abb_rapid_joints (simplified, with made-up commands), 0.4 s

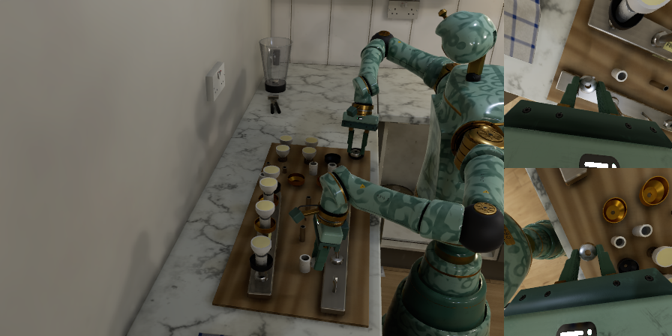R joints 110 48 -107 135 111 -73 27, 344 -115 1033, 5 29 -96, 99 -17 0, 32. L joints 105 85 -101 113 113 -97 70, 417 447 1028, 17 3 -99, 21 -98 1, 33. Torso joints 358. Base. Camera 373 1375 1821, 18 -84 -51, -98 -20 -1
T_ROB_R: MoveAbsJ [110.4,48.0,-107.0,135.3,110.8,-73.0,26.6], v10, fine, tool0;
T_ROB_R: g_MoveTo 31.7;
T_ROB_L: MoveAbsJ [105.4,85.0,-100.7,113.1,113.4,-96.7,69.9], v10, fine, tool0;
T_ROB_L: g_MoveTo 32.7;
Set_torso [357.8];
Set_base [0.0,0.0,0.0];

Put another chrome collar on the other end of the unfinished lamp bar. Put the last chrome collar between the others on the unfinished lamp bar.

T_ROB_R: MoveAbsJ [111.7,27.5,-103.7,125.3,112.3,-70.9,36.7], v300, fine, tool0;
T_ROB_R: g_MoveTo 0.2;
T_ROB_L: MoveAbsJ [107.3,93.1,-98.9,120.5,117.2,-102.6,72.0], v150, fine, tool0;
T_ROB_L: g_MoveTo 0.0;
Set_base [0.0,-0.1,0.0];
